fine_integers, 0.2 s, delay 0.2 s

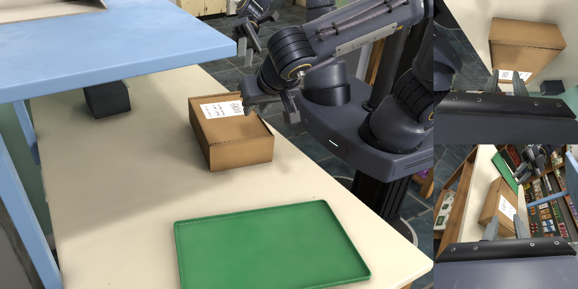R 371 -148 147, 47 81 -35, 53 6 85, 30. L 469 95 134, -5 -59 -81, 99 -12 2, 28. Base. Camera 830 719 542, -32 -75 -58, -92 40 -1
37132,-14779,14651,11800,22542,17560,3043,46861,9456,13406,19836,17408,-6235,2781,0,0,0

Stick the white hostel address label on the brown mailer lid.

done
